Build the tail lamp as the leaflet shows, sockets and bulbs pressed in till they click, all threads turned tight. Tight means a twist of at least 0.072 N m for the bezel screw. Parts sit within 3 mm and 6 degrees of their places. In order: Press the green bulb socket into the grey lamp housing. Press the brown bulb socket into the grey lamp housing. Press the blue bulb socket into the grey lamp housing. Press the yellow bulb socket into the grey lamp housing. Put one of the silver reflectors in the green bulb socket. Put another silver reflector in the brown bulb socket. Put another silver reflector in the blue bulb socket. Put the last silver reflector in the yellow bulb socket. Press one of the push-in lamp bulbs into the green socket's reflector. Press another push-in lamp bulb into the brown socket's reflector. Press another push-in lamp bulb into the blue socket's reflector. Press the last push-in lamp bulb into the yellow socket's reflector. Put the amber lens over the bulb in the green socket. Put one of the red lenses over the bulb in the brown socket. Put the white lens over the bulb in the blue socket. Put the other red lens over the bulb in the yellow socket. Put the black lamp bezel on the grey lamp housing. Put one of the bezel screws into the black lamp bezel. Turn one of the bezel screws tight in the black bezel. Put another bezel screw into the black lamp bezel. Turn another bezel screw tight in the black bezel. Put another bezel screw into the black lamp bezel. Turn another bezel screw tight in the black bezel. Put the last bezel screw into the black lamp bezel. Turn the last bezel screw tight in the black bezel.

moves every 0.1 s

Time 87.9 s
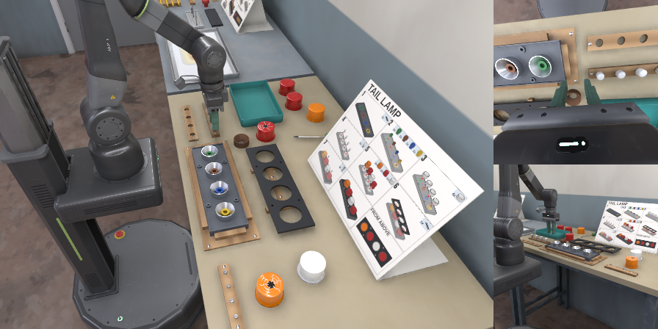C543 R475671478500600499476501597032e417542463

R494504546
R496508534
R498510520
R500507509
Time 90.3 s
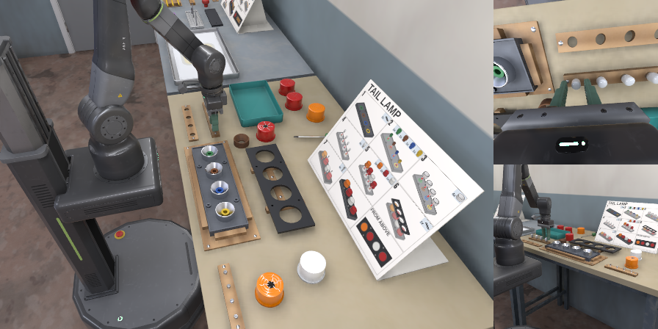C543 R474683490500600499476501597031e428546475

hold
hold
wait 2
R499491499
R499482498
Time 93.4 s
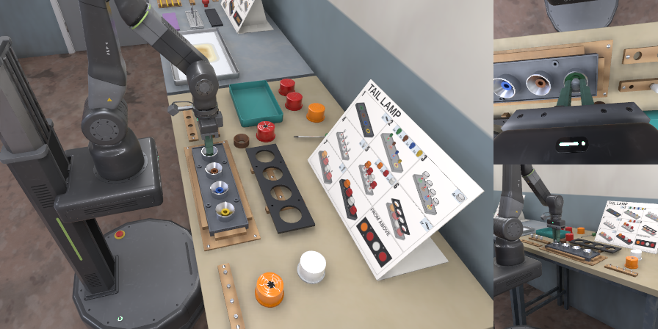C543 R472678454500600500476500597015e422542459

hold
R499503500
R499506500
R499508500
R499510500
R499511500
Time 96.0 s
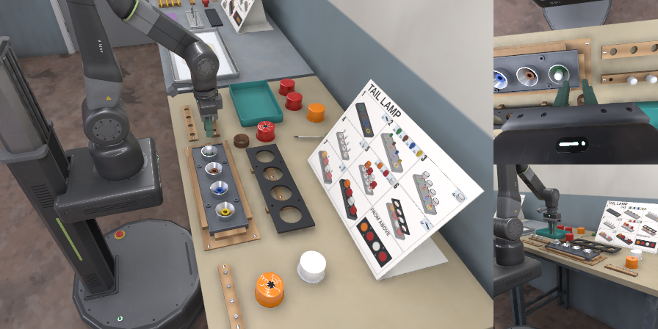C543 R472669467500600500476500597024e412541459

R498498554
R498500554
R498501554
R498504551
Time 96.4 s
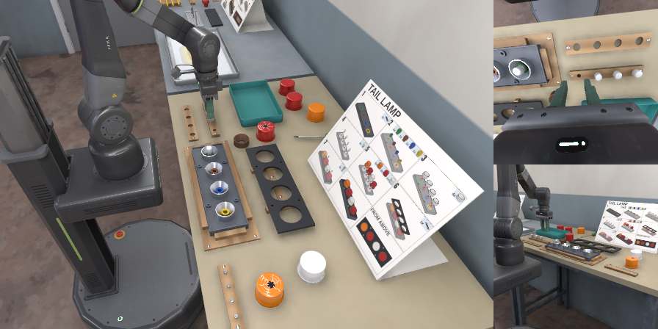C543 R471669490500600499476501597032e414541464

R499508545
R499512532
R499514518
R500510507
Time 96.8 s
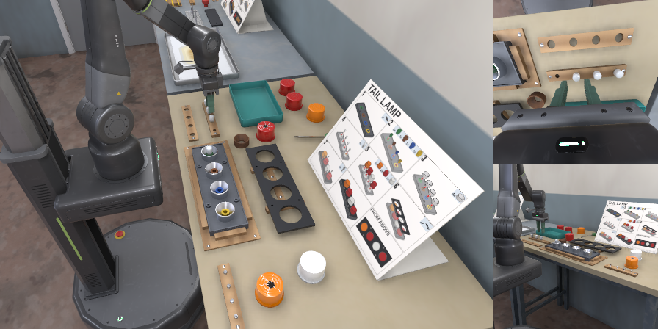C543 R470674502500600499475501597032e419543473

hold
hold
hold
R499511499
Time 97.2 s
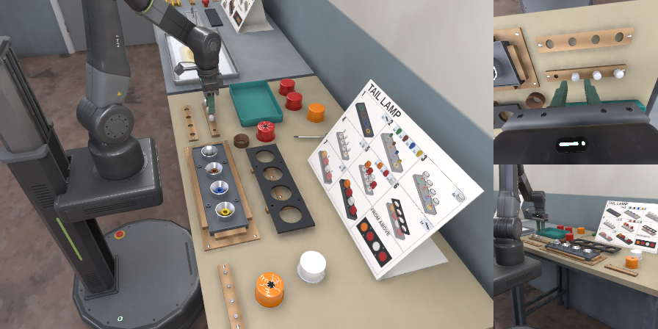C543 R471675502500600500475500597032e420544474

R499521498
R500522499
R500516499
R500508499
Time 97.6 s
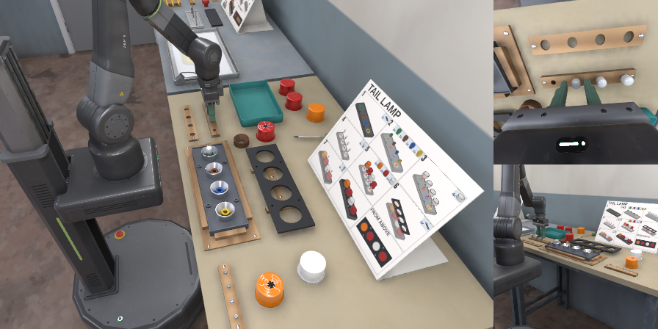C543 R470683502500600500475500597032e426546480

hold
hold
R499500500500500500468
hold
hold
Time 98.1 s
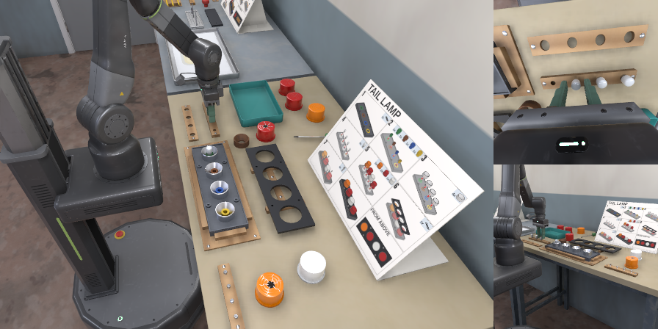C543 R470683502500600500475500597026e427546480

hold
hold
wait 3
R500489499
R500477497
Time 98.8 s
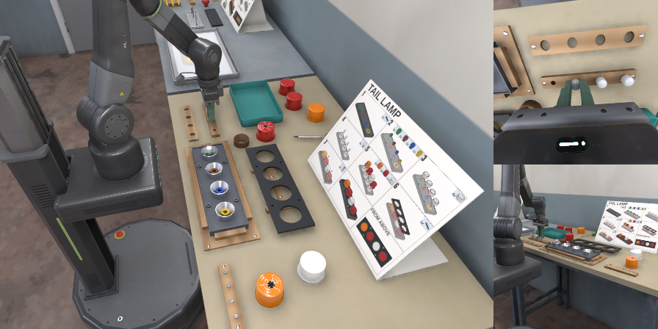C543 R470682502500600500475500597016e425546479

R500465488
R502461476
R503469462
R504482451
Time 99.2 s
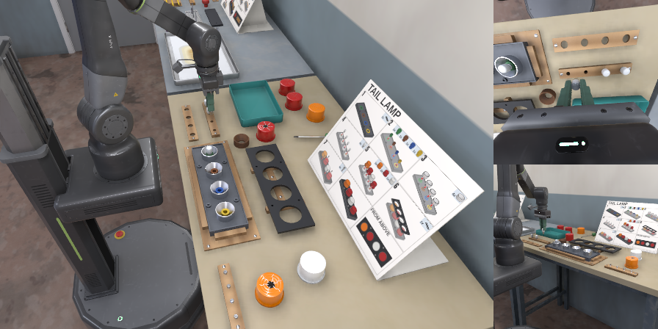C543 R471667492500600501475499597016e414542465

R505493446
R505499444
R505501444
R505500444
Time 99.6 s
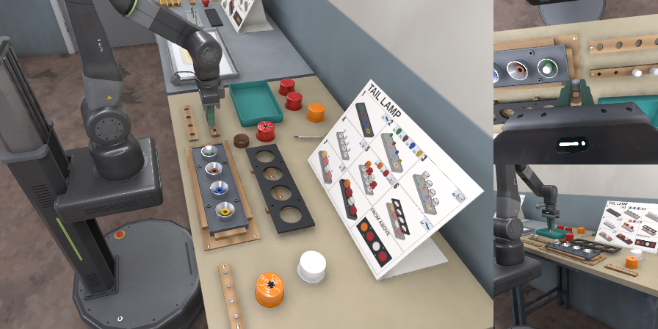C543 R474665469500600501476499597016e410541458

R505500444
R505501444
R505504446
R504508452
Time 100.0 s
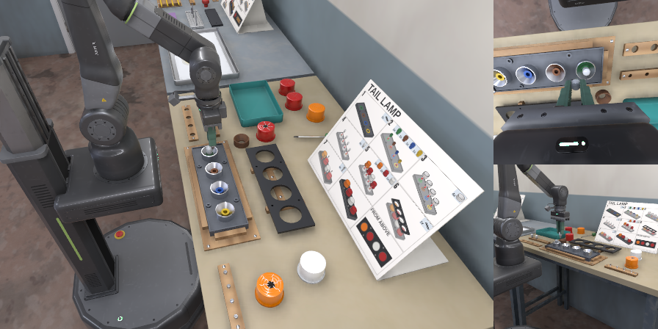C543 R476666445500600501476499597016e412541456

R503512466
R502514481
R501510492
R500504498
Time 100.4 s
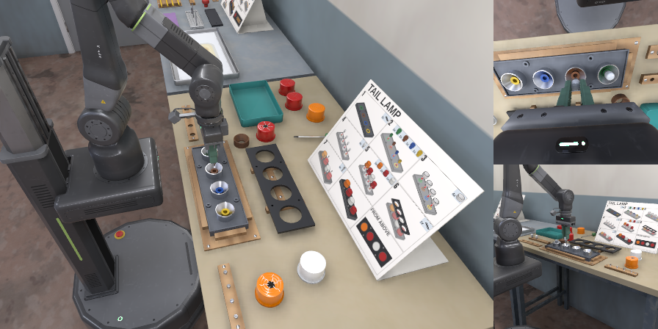C543 R477671435500600500475500597016e420542454

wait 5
R500500501
hold
hold
hold
R499506500
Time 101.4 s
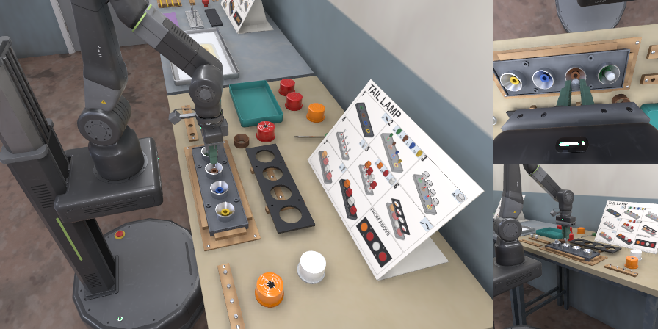C543 R477671436500600500476500597016e420542454

R499512500
R499513500
R499511500
R499510500
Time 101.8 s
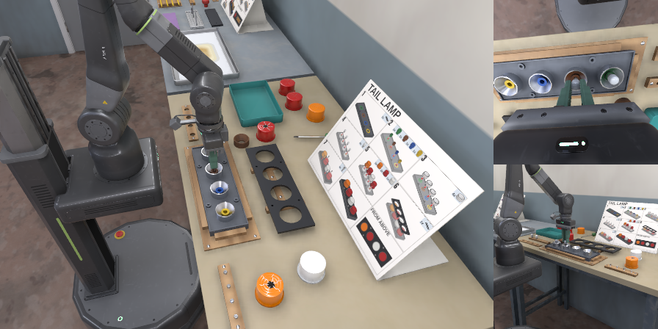C543 R477676435500600500475500597016e425543454

R500508500
R500505500
hold
hold
R499504500
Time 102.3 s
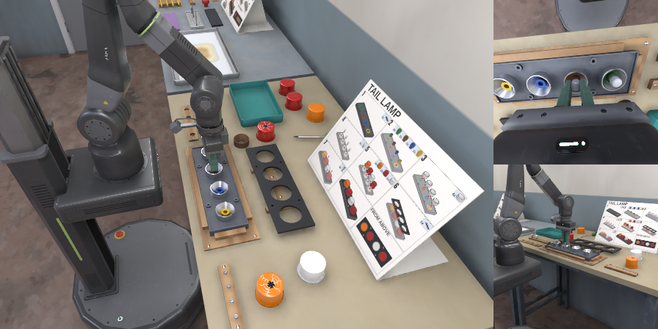C543 R477678435500600500475500597016e427543454

R499506500
R499509501
R499510501
R500510500
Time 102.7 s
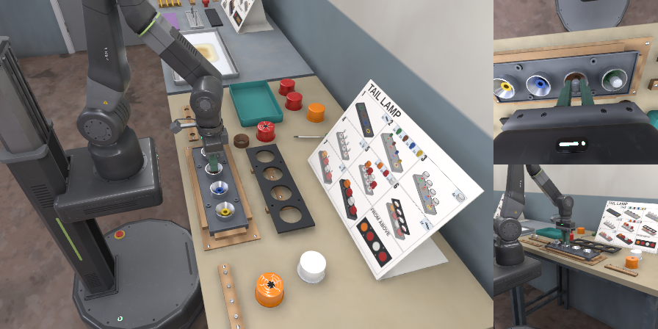C543 R477678435501600500475500597016e428543454

hold
hold
R499505500
R499501501500500500510
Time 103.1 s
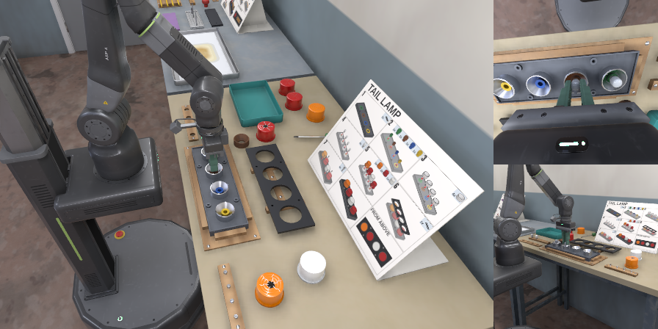C543 R477678435500600500475500597016e428544454

R499500501500500500508
hold
hold
hold
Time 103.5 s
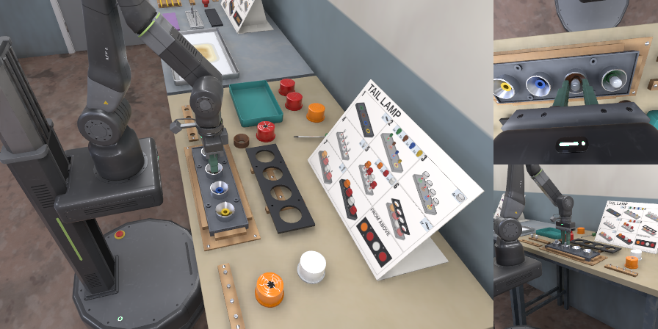C543 R477678436500600500475500597024e427544454

hold
hold
hold
R500488501
R499477506
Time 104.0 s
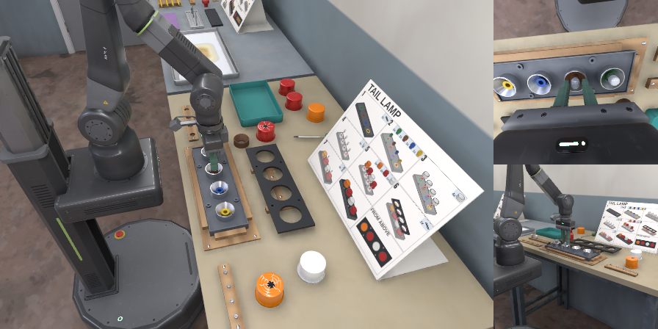C543 R477675436500600500475500597024e425543454

R497477523
R495485540500500500508
R494492550
R495497552
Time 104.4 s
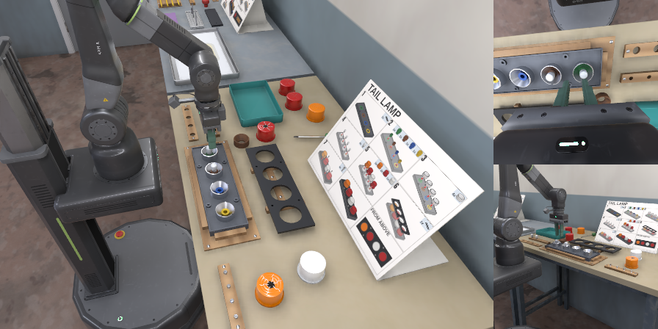C543 R475669453501600499475501597024e414541457

R494500552
R494500552
R494500552
R494501552
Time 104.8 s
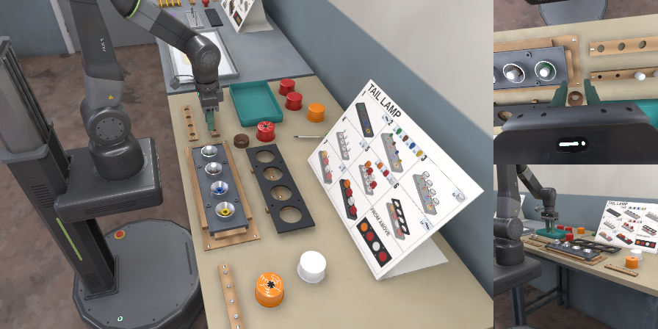C543 R472669475501600499476501597032e412541460

R494501552501500501500
R494500552
R494500552
R494502552
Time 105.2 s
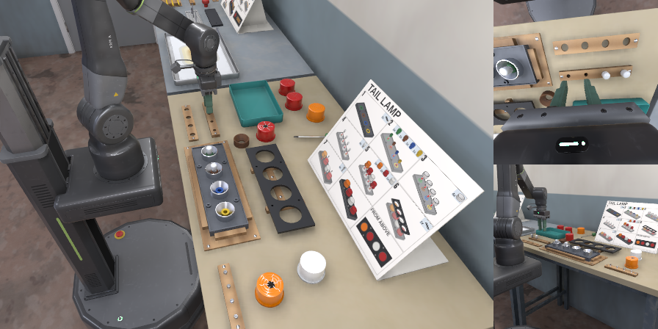C543 R469669498500600499475501597032e415542467

R495505549
R496507543
R497511530
R498514516
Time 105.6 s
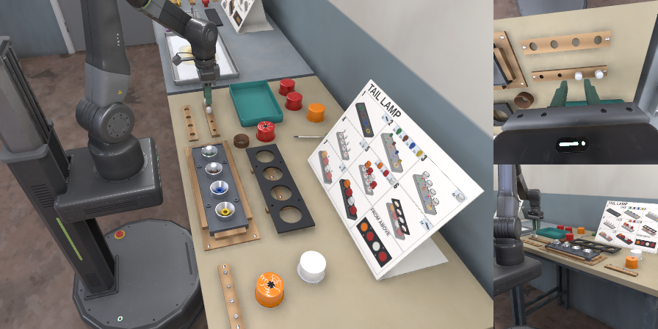C543 R467673513500600499476501597032e419544476

R499509506
R500503501
hold
hold
hold
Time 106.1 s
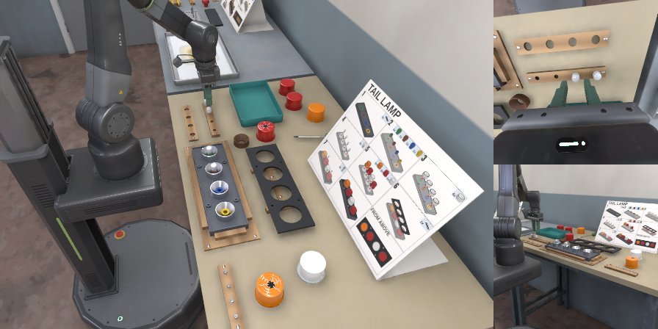C543 R467675514500600500476500597032e420545479

hold
hold
R499499498
hold
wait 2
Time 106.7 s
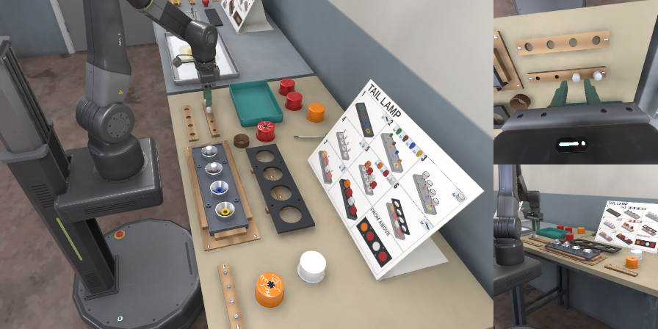C543 R467674514500600500476500597032e420545479

R501511500
R501522500
R500522501
R500516500
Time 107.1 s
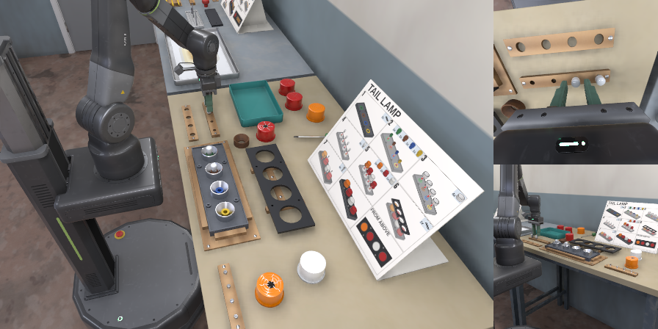C543 R467682514500600500476500597032e424547484

R499508499
hold
hold
R500500499500500500468
hold
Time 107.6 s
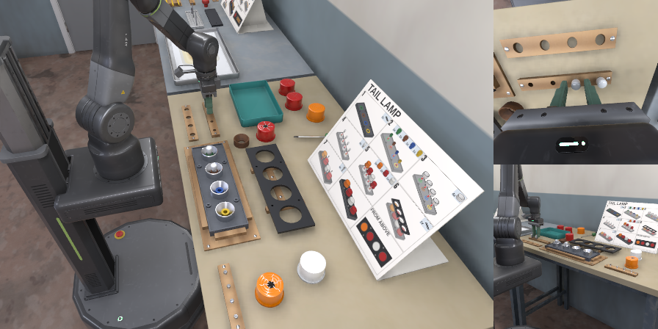C543 R467684514500600500476500597032e425548486

hold
hold
hold
hold
hold
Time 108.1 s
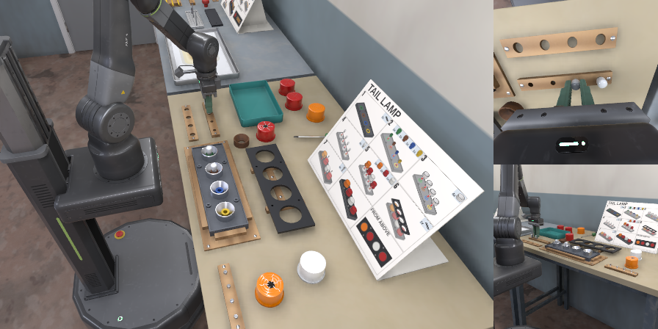C543 R467684514500600500476500597016e426548486

hold
R500489499
R500478498
R501466489
R503462478
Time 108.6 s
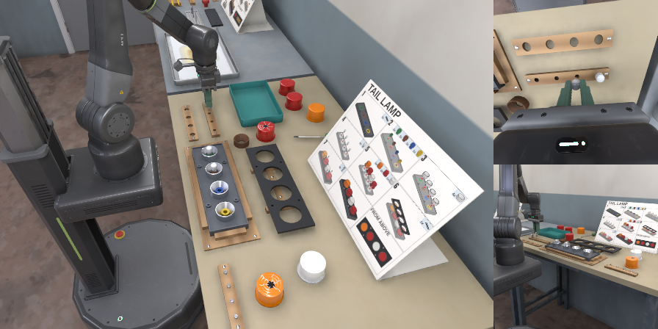C543 R468675513500600500475500597015e421545478

R505469464
R506481454
R507492448
R507498446
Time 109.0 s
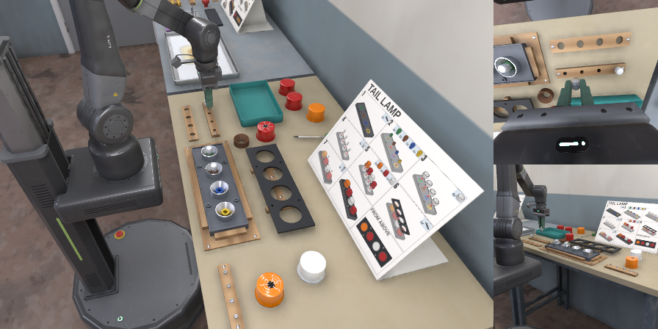C543 R471666494499600501476499597015e413541465

R507500446
R507500446
R507501445
R508500445
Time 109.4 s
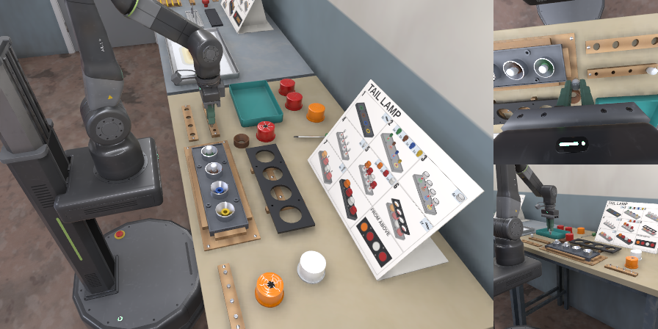C543 R474666471499600501476499597015e411541459

R508500446
R507501446
R507501446
R508500446
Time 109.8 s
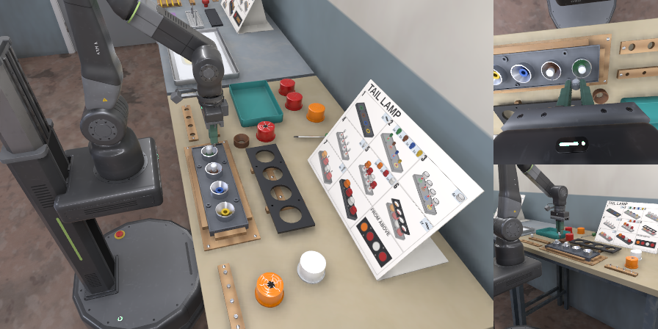C543 R477666448500600501476499597015e413541456

R508500446
R507502446
R507504449
R507507454
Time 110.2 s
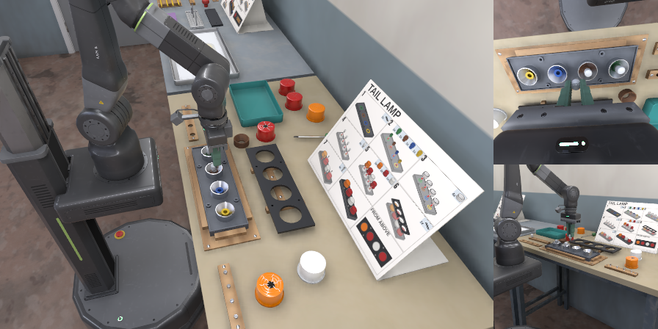C543 R480666426500600501476499597015e421542452

R505512468
R502514482
R501510493
hold
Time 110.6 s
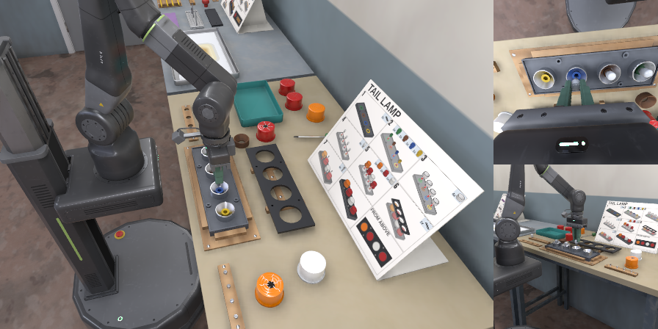C543 R482671416499600500475500597015e428544448

hold
hold
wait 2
R500499502
hold
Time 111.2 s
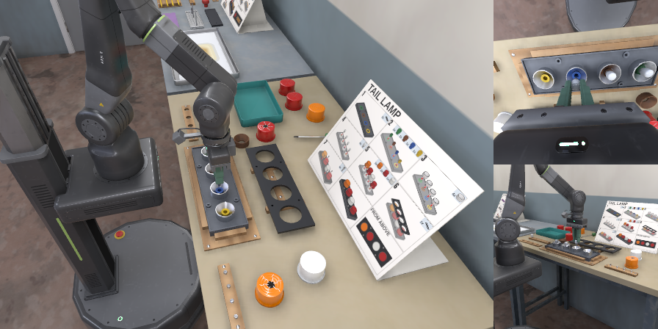C543 R482671416500600500476500597015e428544448

hold
hold
R499507501
R498513501
R499513501
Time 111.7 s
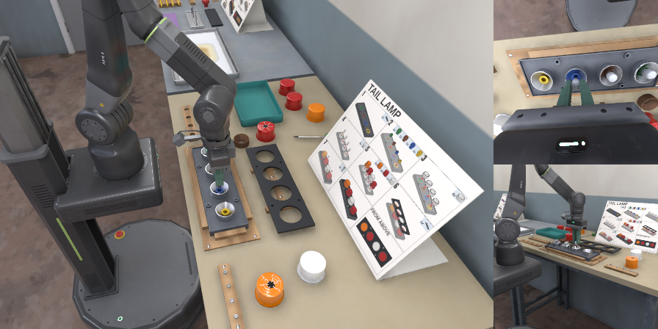C543 R482674416499600500476500597015e431545447

R499511501
R499509501
R499508500
R499505500
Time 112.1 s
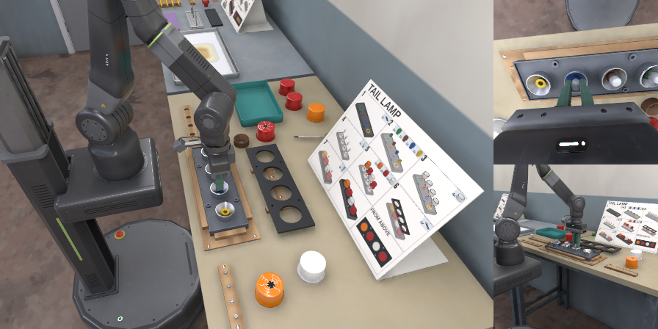C543 R482678417500600500475500597015e434546446

hold
hold
R499504501
R499507501
R499509501
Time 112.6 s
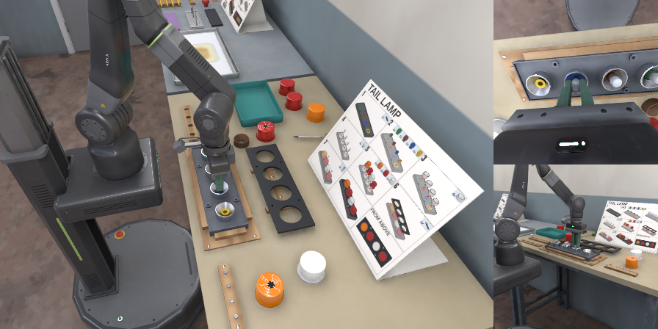C543 R482678417500600500475500597015e435546446

R499511501
hold
R499511501
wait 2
R499506500
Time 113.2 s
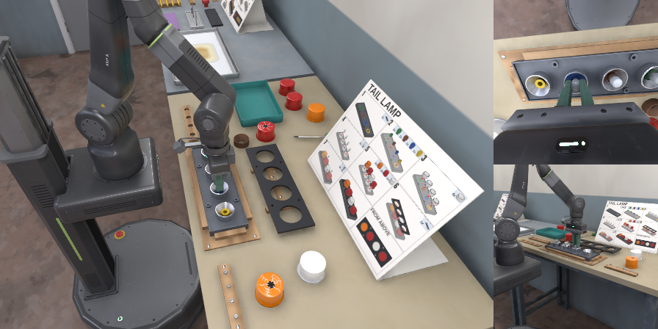C543 R482678417500600500475500597015e435546446

R499501500500500500510
R499501500500500500509
hold
R499500501
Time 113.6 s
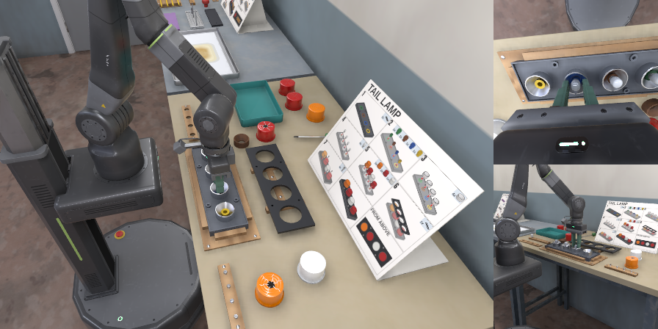C543 R482679416500600500475500597025e435546446

hold
hold
hold
R500500500
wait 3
R499486502
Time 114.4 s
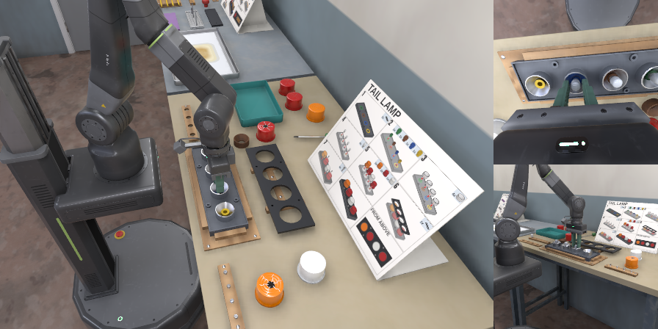C543 R482679417500600500475500597024e435546446

R498474506
R495476525
R493486545500500500508
R492493555
